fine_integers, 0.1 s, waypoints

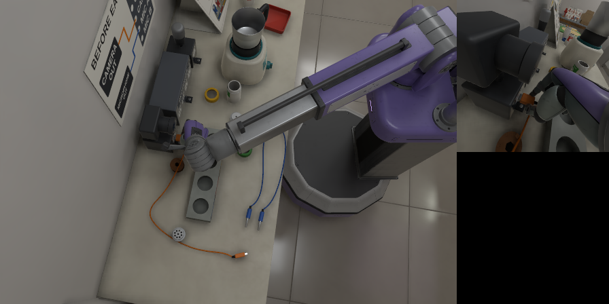R 731 173 56, 37 -5 -93, -19 -98 -2, 0, tips 13 33 122, 16 63 122, 7 33 70, -8 29 64, -17 31 57. Base. Camera 604 600 1169, -2 -32 -95, -100 1 2
73085,17327,5578,30515,-3039,5950,0,1264,3349,12157,1593,6297,12237,684,3266,7039,-769,2886,6424,-1694,3082,5676,0,0,0

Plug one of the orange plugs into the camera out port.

74485,17317,5578,30375,-3762,5812,0,2067,6185,10830,2160,3105,11034,682,3266,7027,-796,2916,6266,-1562,2998,5872,8,-8,0
